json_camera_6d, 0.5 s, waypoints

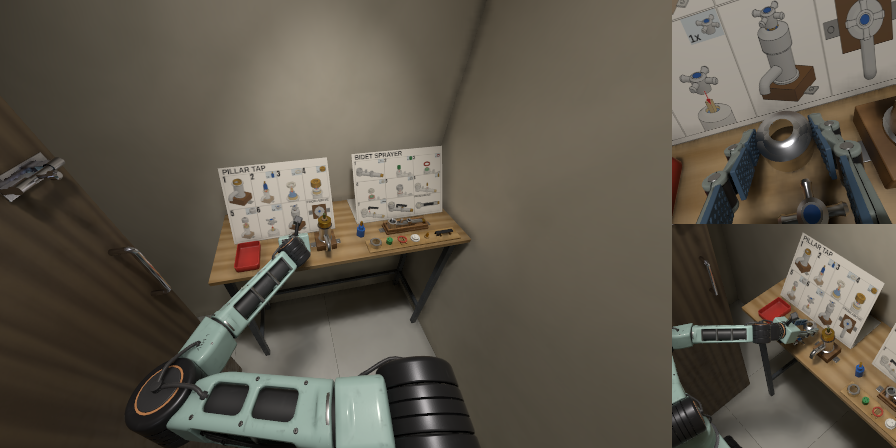R -162 55 880, -18 -8 98, 98 -14 16, 55. Base. Camera 672, 0 -75 -67
{"arm": {"position": [-0.162, 0.055, 0.880], "rotation": [-0.121, -0.987, -0.107, 0.977, -0.137, 0.164], "gripper": 0.055}, "base": [0.000, 0.000, 0.000]}

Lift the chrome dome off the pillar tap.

{"arm": {"position": [-0.162, 0.066, 0.891], "rotation": [-0.120, -0.987, -0.104, 0.977, -0.137, 0.165], "gripper": 0.045}, "base": [0.000, 0.000, 0.000]}
